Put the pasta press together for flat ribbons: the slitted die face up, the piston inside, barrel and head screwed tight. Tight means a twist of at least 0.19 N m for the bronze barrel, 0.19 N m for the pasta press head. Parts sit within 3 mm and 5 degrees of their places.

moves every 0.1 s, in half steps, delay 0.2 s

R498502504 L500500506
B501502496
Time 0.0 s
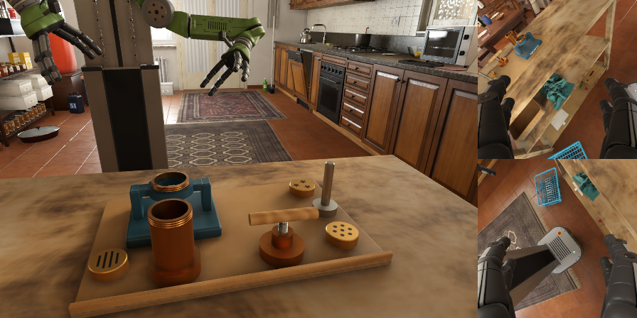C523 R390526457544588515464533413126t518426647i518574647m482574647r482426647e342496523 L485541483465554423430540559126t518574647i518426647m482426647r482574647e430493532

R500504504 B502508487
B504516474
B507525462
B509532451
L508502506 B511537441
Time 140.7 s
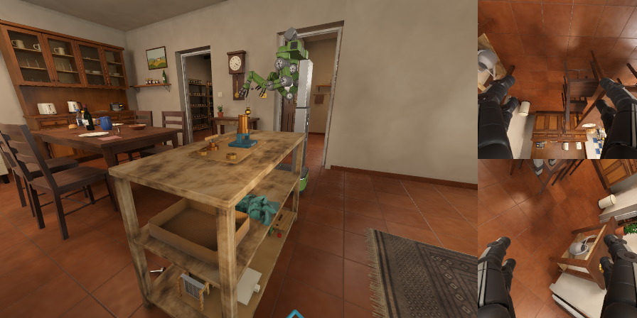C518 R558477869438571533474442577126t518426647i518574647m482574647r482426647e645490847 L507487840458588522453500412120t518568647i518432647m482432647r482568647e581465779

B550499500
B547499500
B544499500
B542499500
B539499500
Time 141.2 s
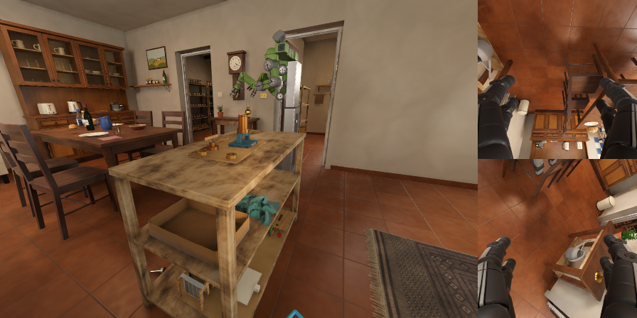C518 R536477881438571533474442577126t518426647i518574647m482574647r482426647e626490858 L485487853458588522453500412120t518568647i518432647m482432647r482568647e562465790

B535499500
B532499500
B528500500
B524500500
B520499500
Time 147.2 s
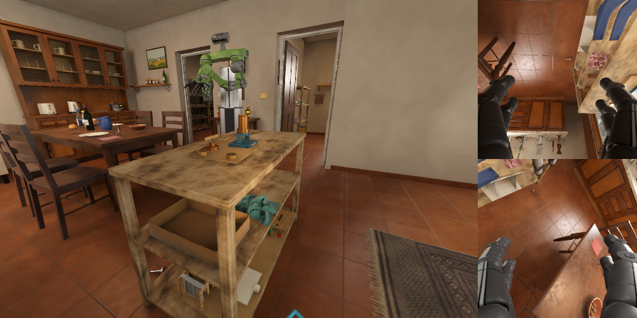C518 R387477731467571438423441474126t518426647i518574647m482574647r482426647e410490819 L416487679478588458589500454120t518568647i518432647m482432647r482568647e477465755

B527500499
B530500499
B533499500
B537499500
B540500499
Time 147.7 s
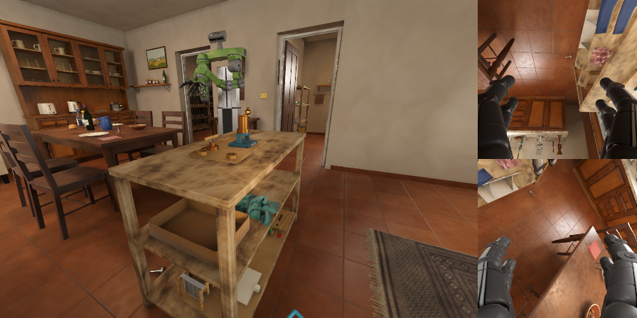C518 R380477719467571438423442474126t518426647i518574647m482574647r482426647e404490809 L409487668478588458588500453120t518568647i518432647m482432647r482568647e471465745

B543500499
B546499500
B548499500
B550499499
B553499499
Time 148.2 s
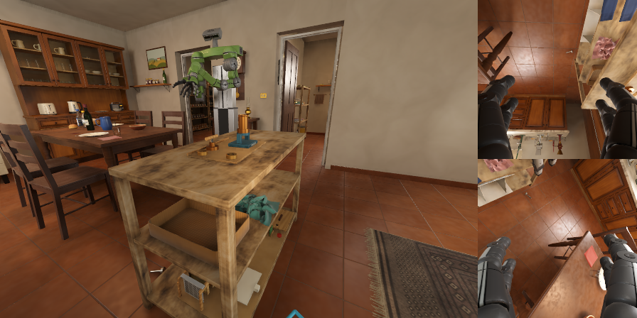C518 R368477697467571438423442474126t518426647i518574647m482574647r482426647e390490785 L397487646478588458588500453120t518568647i518432647m482432647r482568647e458465720

B554499500
B556500500
B558500499
B559499499
B560499499
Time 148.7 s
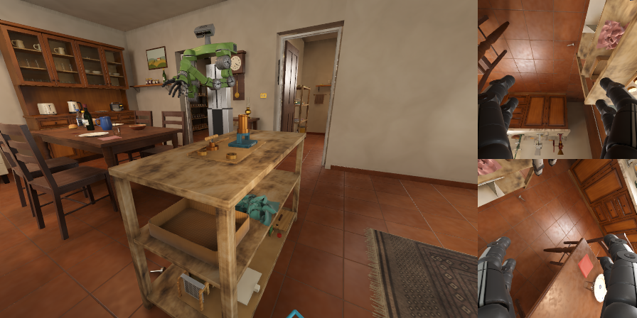C518 R355477674467571438423442474126t518426647i518574647m482574647r482426647e379490764 L384487623478588458588500453120t518568647i518432647m482432647r482568647e446465699

B561499499
B562499499
B562499500
B562499500
B562499499
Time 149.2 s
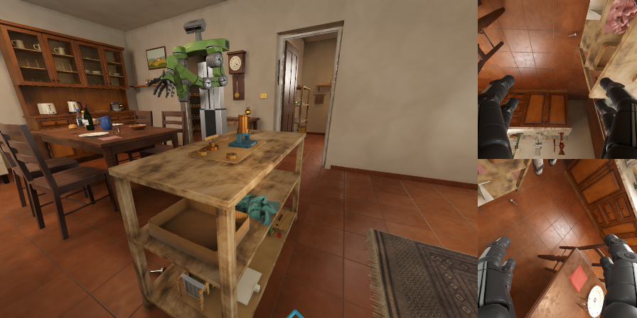C518 R338477645467571438423442474126t518426647i518574647m482574647r482426647e362490735 L367487594478588458588500453120t518568647i518432647m482432647r482568647e429465670

B562499499
B561499499
B560499499
B559499499
B558499500
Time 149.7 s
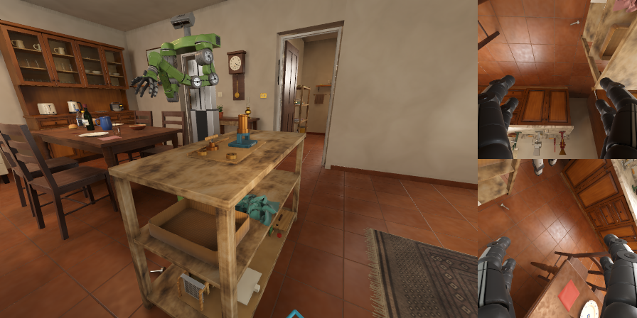C518 R321477616467571438423442475126t518426647i518574647m482574647r482426647e345490705 L350487564478588458588500453120t518568647i518432647m482432647r482568647e412465641

B557499500
B555499499
B553499499
B551500499
B548500500
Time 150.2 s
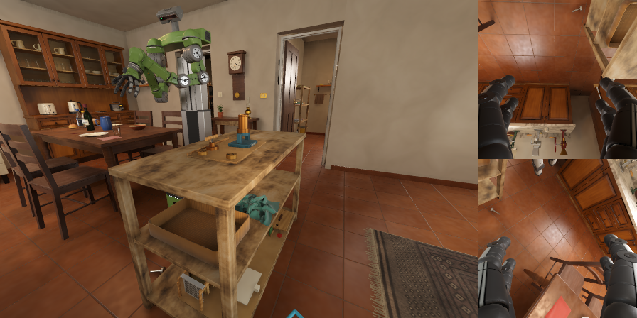C518 R305477588466571438423442475126t518426647i518574647m482574647r482426647e330490678 L334487537478588458588500452120t518568647i518432647m482432647r482568647e397465613

B546499500
B543499499
B540499499
B537499500
B535499500
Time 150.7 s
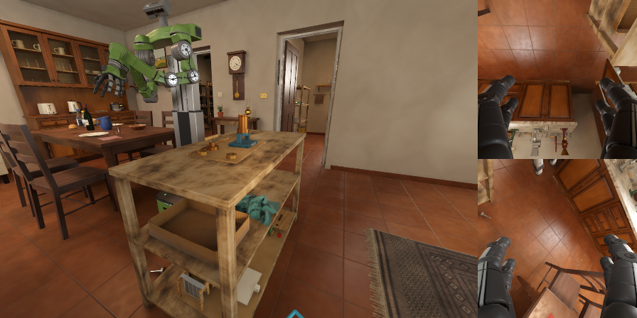C518 R292477566466571438423442475126t518426647i518574647m482574647r482426647e317490655 L320487514478588458588500452120t518568647i518432647m482432647r482568647e383465590

B531500499
B528500499
B524500500
B520500500
B516500500
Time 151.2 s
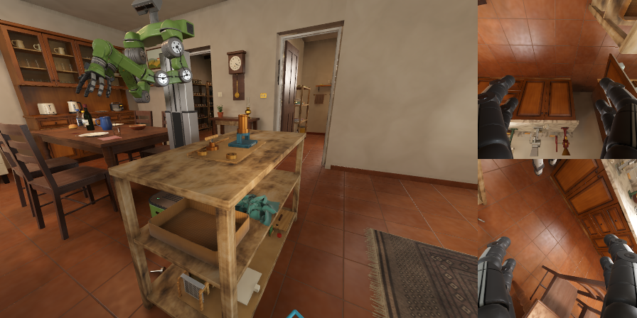C518 R282477549466571438423442475126t518426647i518574647m482574647r482426647e306490637 L310487497478588458588500452120t518568647i518432647m482432647r482568647e373465572

B513500500
B509500500
B506500500
hold
hold
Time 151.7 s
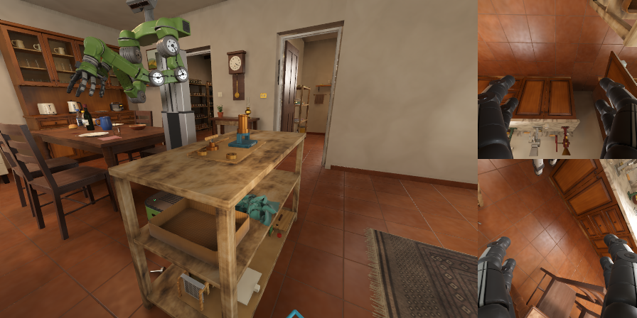C518 R279477542466571438423442475126t518426647i518574647m482574647r482426647e303490632 L307487491478588458588500452120t518568647i518432647m482432647r482568647e370465567

hold
hold
hold
hold
hold
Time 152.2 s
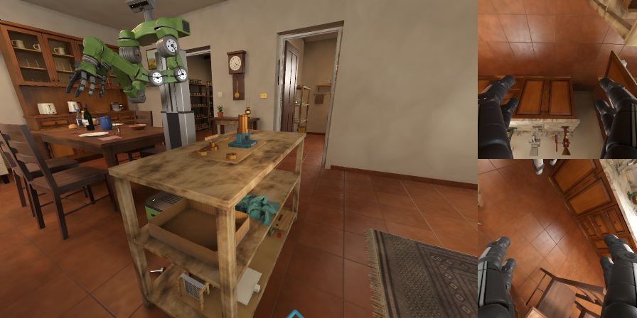C518 R279477542466571438423442475126t518426647i518574647m482574647r482426647e303490632 L307487491477588458588500452120t518568647i518432647m482432647r482568647e370465566

R501504502 L501502502
R502510503e500510500 L502508503e500510500
R502516503e500520497 L502516503e499520498
R501522502e499526496 L501524502e499526498
R501528502e500530497 L501528502e499530498
